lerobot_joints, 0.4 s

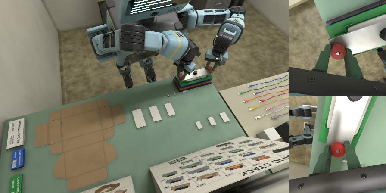R joints 159 -11 -113 98 -50 60 159, 353 114 98, 0 0 -100, 94 34 0, 27. L joints 127 70 -85 131 -81 97 -160, 382 303 99, 0 0 -100, -67 -75 0, 29. Torso joints 365. Base. Camera 817 -348 867, -47 23 -85, 44 90 0
{"right_j1.pos": 159.3, "right_j2.pos": -10.6, "right_j3.pos": -113.1, "right_j4.pos": 98.0, "right_j5.pos": -49.6, "right_j6.pos": 60.3, "right_j7.pos": 159.4, "right_grip.pos": 25, "left_j1.pos": 126.5, "left_j2.pos": 70.3, "left_j3.pos": -84.7, "left_j4.pos": 130.9, "left_j5.pos": -80.6, "left_j6.pos": 97.1, "left_j7.pos": -160.4, "left_grip.pos": 26, "t1.pos": 365.1, "forward.pos": 0.0, "left.pos": 0.0, "turn_left.pos": 0.0}

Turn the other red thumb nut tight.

{"right_j1.pos": 159.4, "right_j2.pos": -10.6, "right_j3.pos": -113.3, "right_j4.pos": 98.0, "right_j5.pos": -49.6, "right_j6.pos": 60.9, "right_j7.pos": 159.2, "right_grip.pos": 34, "left_j1.pos": 126.5, "left_j2.pos": 70.4, "left_j3.pos": -84.7, "left_j4.pos": 131.1, "left_j5.pos": -80.8, "left_j6.pos": 97.1, "left_j7.pos": -160.0, "left_grip.pos": 40, "t1.pos": 365.1, "forward.pos": 0.1, "left.pos": -0.2, "turn_left.pos": 0.0}
